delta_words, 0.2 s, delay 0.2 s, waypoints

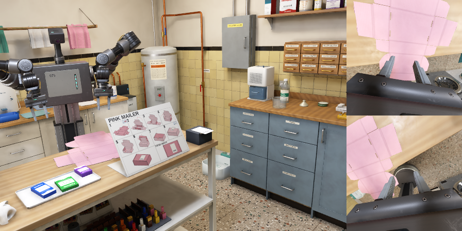R -764 410 1532, 13 99 -3, -90 11 -42, 50. L -446 411 1682, -6 99 -12, -90 -11 -42, 50. Base. Camera 643, -1 28 96, 100 5 0

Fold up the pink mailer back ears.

R right 0 ccw 1 L near 1 ccw 1 B504500563
